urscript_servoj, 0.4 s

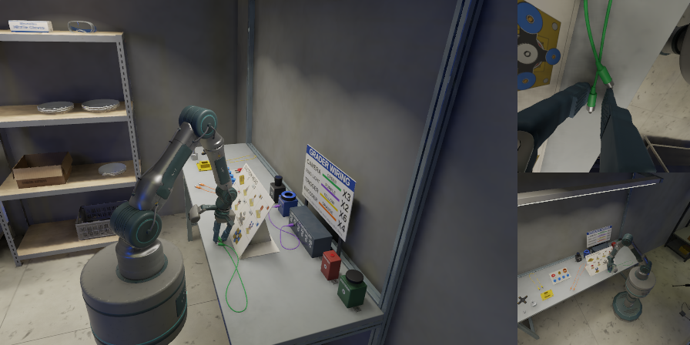R joints -51 40 123 18 25 -77, 260 337 18, -19 -2 -98, -91 -37 18, 23. Torso joints 281. Base. Camera 391 -910 957, 4 90 -43, 100 -3 3
servoj([-0.8931, 0.7035, 2.1493, 0.3124, 0.4404, -1.3509])
rq_move(189)
set_torso([0.281])
set_base([0.000, 0.000, 0.0000])

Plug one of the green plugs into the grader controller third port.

servoj([-0.8824, 0.7718, 2.0178, 0.2585, 0.6139, -1.4276])
rq_move(206)
set_base([0.000, 0.000, 0.0001])
